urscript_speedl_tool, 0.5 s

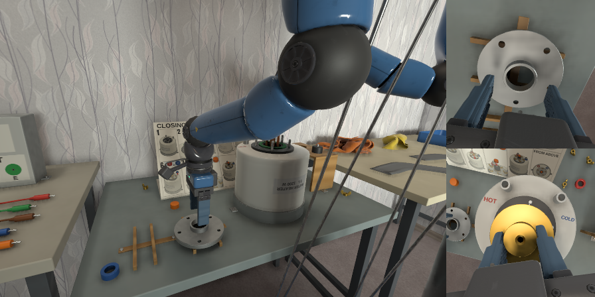R 173 56 673, -27 93 26, 70 0 72, 41. L -58 321 496, -1 100 -1, 37 -1 -93, 70. Base. Camera 394, 1 27 96, 100 -2 0

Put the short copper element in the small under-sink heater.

speedl(in_tool([-0.048, -0.001, 0.116, 0.00, 0.01, 0.00]), a=5) # right
rq_move(171) # right
speedl(in_tool([0.000, 0.000, 0.000, 0.00, 0.00, 0.00]), a=5) # left
rq_move(66) # left
set_base([0.000, 0.000, 0.000])
